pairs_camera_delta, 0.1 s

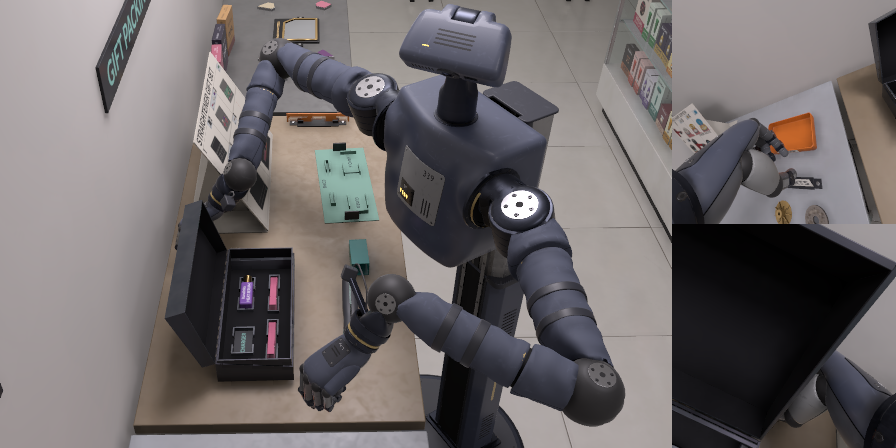R -315 77 1790, 0 91 41, -100 2 -3, 27, tips 15 18 124, 16 76 125, 6 43 68, -10 40 61, -21 40 54. L -19 281 1270, -1 77 64, 90 -28 34, 10, tips 15 -29 124, 15 -65 125, 6 -43 74, -10 -40 66, -21 -40 60. Base. Camera 2112, 1 -77 -64

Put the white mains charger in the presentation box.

R: position x=+0 y=-1 z=+1 rotation rx=+0.5 ry=+0.0 rz=+0.0 grip=-15 thumb thumb_x=+1 thumb_y=+15 thumb_z=-3 index index_x=+1 index_y=-14 index_z=-3 middle middle_x=+0 middle_y=+0 middle_z=-3 ring ring_x=+0 ring_y=+0 ring_z=-3 little little_x=+0 little_y=+0 little_z=-2 | L: grip=+1 thumb thumb_x=+0 thumb_y=+0 thumb_z=+0 index index_x=+0 index_y=+1 index_z=+0 middle middle_x=+0 middle_y=+0 middle_z=+0 ring ring_x=+0 ring_y=+0 ring_z=+0 little little_x=-1 little_y=+0 little_z=-1 | base forward=+0 left=+0 turn_left=+0.0
